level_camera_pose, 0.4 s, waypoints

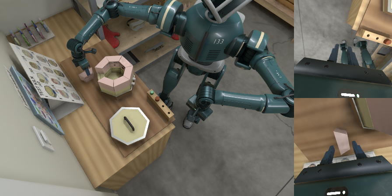R -357 972 688, 0 100 0, 61 0 -79, 56. L 246 880 356, 0 100 -1, -65 0 76, 27. Base. Camera 1872, 1 89 46, 100 -2 0
R411743422500600500561500421056 L561720339500600499435500576027 B500500500

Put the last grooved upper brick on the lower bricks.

R411753422500600500561500421056
